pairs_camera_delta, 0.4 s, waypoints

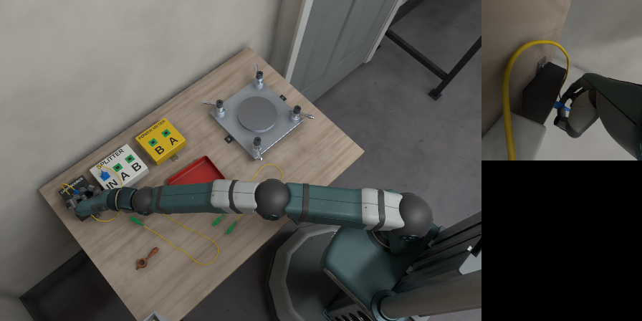R -484 89 1187, -70 -47 54, -70 56 -43, 0, tips 15 36 106, 19 57 110, 7 45 63. Base. Camera 1199, 6 -42 -91

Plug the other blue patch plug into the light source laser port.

position x=-1 y=+4 z=+10 rotation rx=+0.1 ry=+0.3 rz=-0.2 grip=-1 thumb thumb_x=+7 thumb_y=+26 thumb_z=-20 index index_x=+6 index_y=-27 index_z=-22 middle middle_x=+0 middle_y=+0 middle_z=+0 | base forward=+0 left=+0 turn_left=+0.0
